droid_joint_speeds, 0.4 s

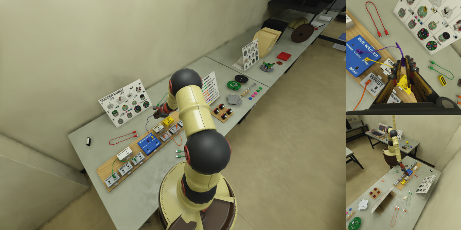R joints 32 10 61 82 86 24 17, 600 -221 205, 54 14 -83, 68 -66 33, 12. Torso joints 361. Base. Camera 32 136 1085, 44 -42 -80, -69 -72 0

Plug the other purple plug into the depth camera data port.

[0.07, -0.35, 0.74, -0.20, 1.19, 0.25, -0.28, 1.00, 0.000, 0.000, 0.000, 0.000]
